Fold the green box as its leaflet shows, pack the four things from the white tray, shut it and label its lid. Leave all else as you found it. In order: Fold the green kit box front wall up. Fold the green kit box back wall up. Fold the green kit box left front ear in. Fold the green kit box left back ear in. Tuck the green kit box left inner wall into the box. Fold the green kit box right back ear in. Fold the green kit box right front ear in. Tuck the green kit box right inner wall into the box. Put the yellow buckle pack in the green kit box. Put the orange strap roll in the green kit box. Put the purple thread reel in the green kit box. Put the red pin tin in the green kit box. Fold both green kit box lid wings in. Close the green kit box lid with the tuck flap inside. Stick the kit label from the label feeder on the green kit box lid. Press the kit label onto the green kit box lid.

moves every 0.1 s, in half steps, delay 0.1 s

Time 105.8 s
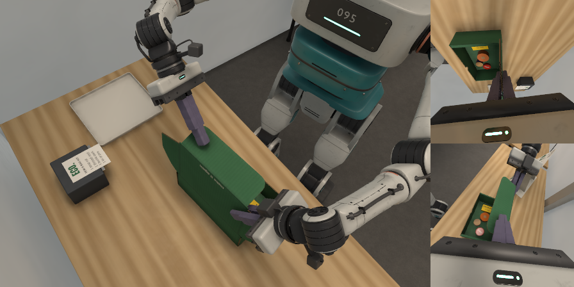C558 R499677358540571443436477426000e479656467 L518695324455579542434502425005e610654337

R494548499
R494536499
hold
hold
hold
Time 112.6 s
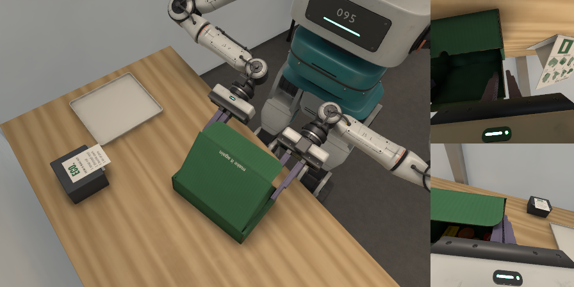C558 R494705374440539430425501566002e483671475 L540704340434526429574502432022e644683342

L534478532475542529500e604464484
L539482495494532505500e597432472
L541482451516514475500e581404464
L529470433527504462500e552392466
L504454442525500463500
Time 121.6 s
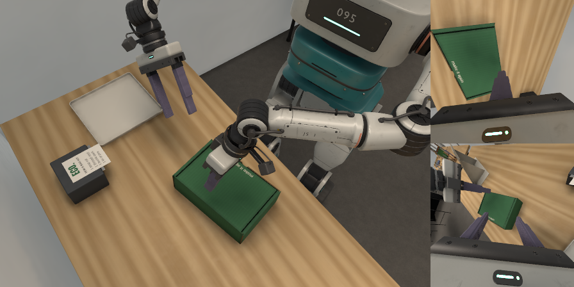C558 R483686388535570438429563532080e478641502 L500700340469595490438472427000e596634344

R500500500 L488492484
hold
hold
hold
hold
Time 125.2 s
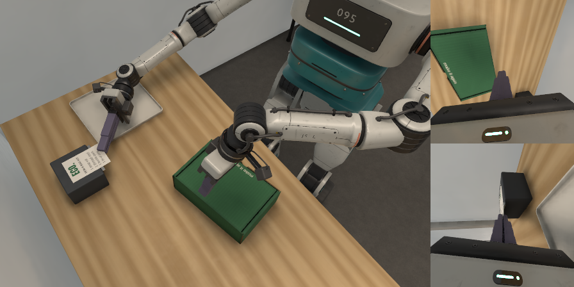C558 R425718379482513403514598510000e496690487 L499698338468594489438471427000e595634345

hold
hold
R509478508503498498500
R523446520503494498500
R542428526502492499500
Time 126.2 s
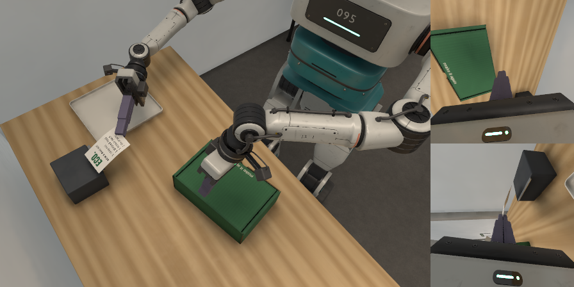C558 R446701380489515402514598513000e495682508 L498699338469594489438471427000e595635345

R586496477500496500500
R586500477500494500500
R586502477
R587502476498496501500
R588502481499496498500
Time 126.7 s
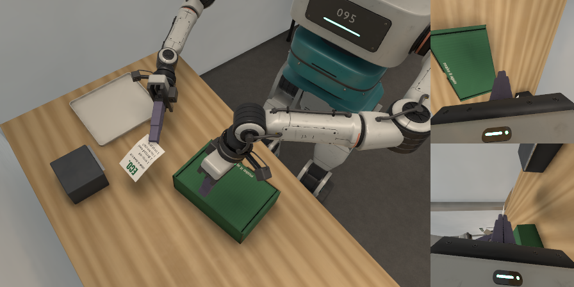C558 R469701374492514401513598513000e496680512 L498699338469594489438471427000e595635345

R588502483499494498500
R586502485500494500500
R589504485
R590502489500496500500e486488488
R590502492500494500500
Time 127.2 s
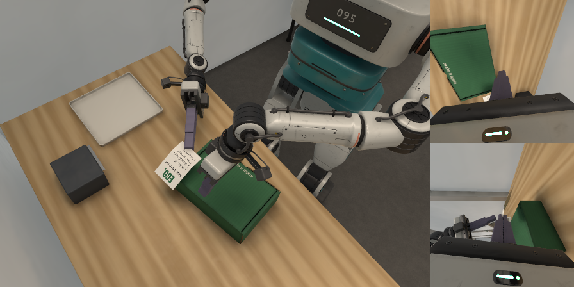C558 R496702370496514401514598514000e492676511 L498699338469594489438471427000e595635345

R591502494
R589502495500496500500
R585502496500494500500
R576502498
R550502500
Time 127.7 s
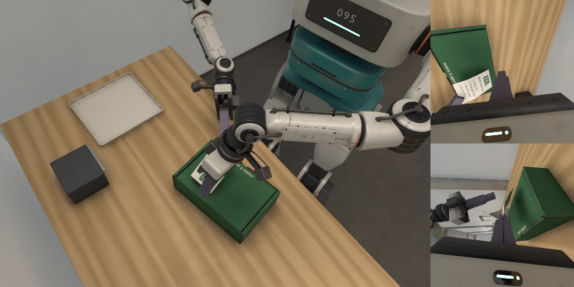C558 R517702369500514401513598514000e492679506 L498699338469594489438471427000e595635345

R523502500500498500500
R507502500
R502500499
hold
hold
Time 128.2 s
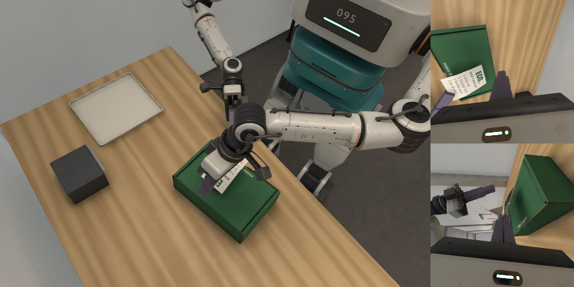C558 R520703369500514401513598514000e492680505 L498699338469594489438471427000e595635345

R498516497 L509514518506502495500
R494532495 L516530538511502492500
R492540493 L518540544514502489500
R494538492 L519542538513502488500
R494538492 L519546531515502486500e491520512
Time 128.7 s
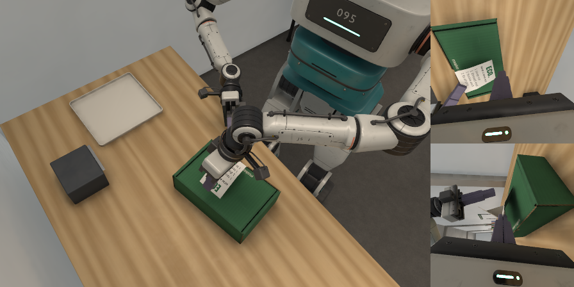C558 R518710368500514401513598514000e496685505 L502706346476597499435483426000e594639346

R494536492 L517548525514502489500e486520511
R496524495 L510542513508502494500
L504534505
L500526500
L499524498
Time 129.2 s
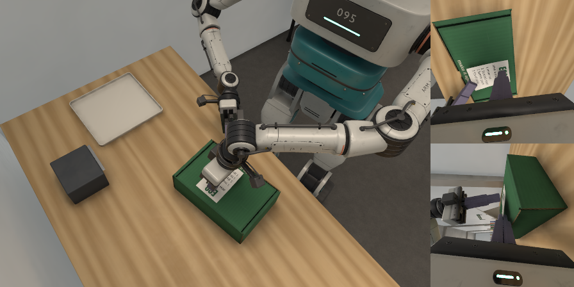C558 R518715367501514401513598514000e499689504 L504717350481598505433491426000e592644347

L499516498
hold
hold
R500498500500498500510
R500494500500498500508
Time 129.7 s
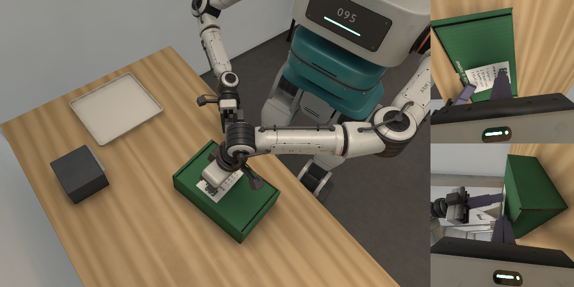C558 R518715367501514401513598514000e499689504 L504718350481598505433491426000e592644348

hold
hold
hold
R501500504
R503498518
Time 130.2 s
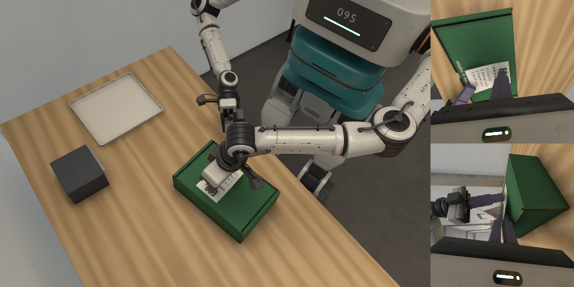C558 R518714367501514401512598514007e499688505 L504718350481598505433491426000e592644348

R507498532
R509496541
R504494542500500500508 L500504500
R478486547 L500492500
R452474552500500500516 L505478504
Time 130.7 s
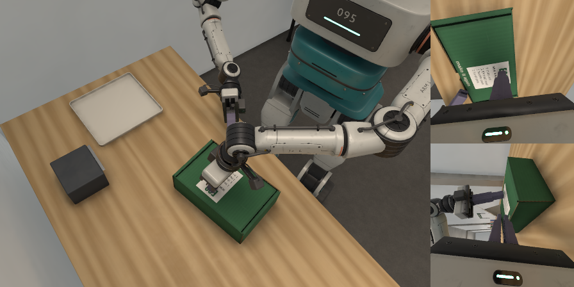C558 R517712378501514401513598514007e500683515 L504718350481598505433491426000e592644347

R446456551e501452557 L525480526
R449444546500500500523 L543498547
R455436539 L534518535
R460436533 L511526512502500499500
R475460519 L501520502
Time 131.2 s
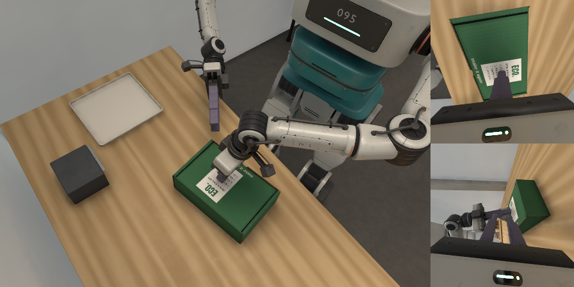C558 R503696391501515401512598515030e498667529 L511718356481598505433491426000e598644343

R492486506 L500506500
L500488500
L505476506e502480496
L525480529e515482486
L545498549e527492479
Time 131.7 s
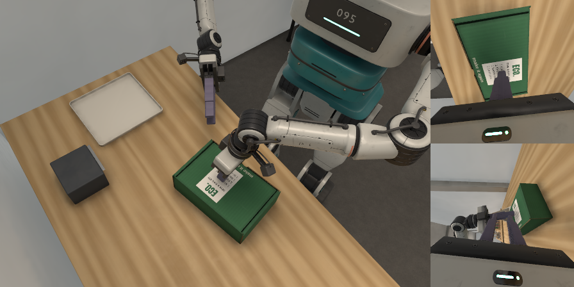C558 R503696391501514401513598514030e499666530 L513715359481598505433491426000e599642341

L536518538
L512528513
L501522502
hold
hold
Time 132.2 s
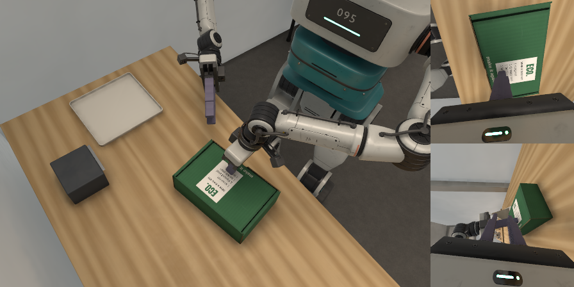C558 R503696391501514401513598514030e499666530 L518719364481598505433491426000e602643340

R484486512500500500510e484458505 L500476500
R469468526500500500520e466408505 L505448496500500500520
R469460531500500500500e460380497 L533436477
R470460530500500500521 L567442456500500500540
R469460529 L583446444
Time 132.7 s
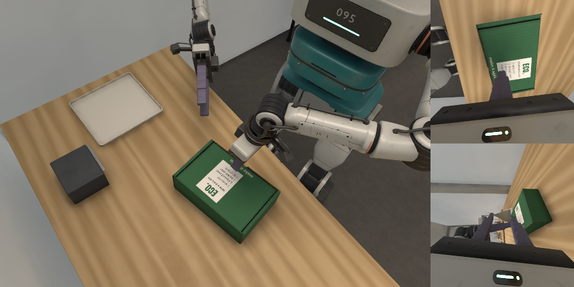C558 R496688397501515401512598515060e491642529 L525707359481598505433490426016e610637335

R468464527 L586446445502500499540e589470465
R478478517 L584448446502500499522
L577450449
L549470468
L517488489
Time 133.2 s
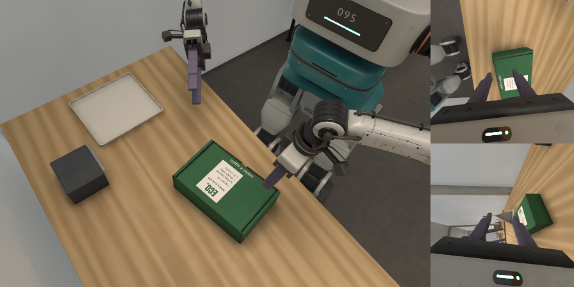C558 R492683401501514401512598514060e489625525 L545694346480598505434491426060e632632328

hold
L498502501
hold
hold
L500500500
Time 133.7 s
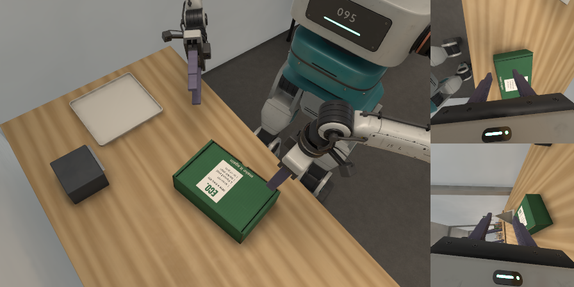C558 R492683401501514401512598514060e489625525 L545694346481598505433491426060e631632328

hold
hold
hold
hold
hold
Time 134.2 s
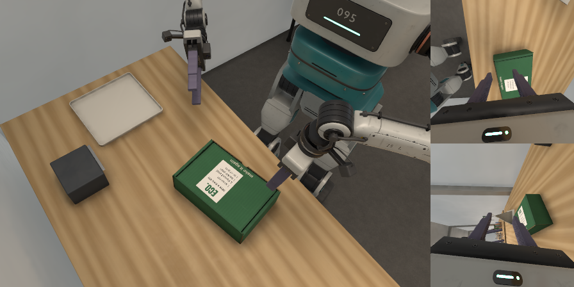C558 R492683401501514401512598514060e489625525 L545694346481598505433491426060e631632328

done
